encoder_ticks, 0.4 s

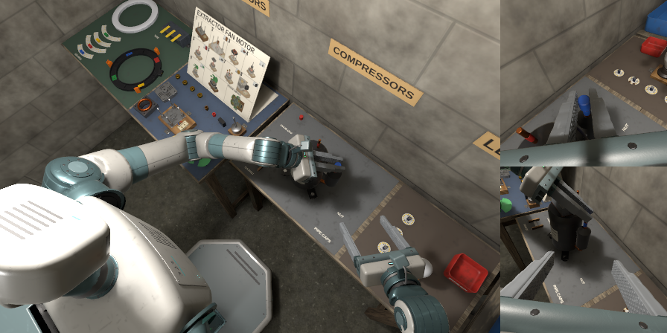R joints 78 84 -91 133 -94 29 -7, 506 -265 287, 47 64 -61, 81 -59 0, 96. L joints 41 13 -53 117 -160 75 29, 624 -103 232, 63 -53 -56, -65 -76 0, 19. Torso joints 781. Base. Camera 236 -220 1068, 22 34 -91, 70 -70 -10
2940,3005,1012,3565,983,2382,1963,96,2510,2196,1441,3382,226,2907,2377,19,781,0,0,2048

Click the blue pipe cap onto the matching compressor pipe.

2942,3006,1014,3566,984,2385,1965,96,2525,2189,1442,3379,247,2940,2379,0,780,0,0,2048
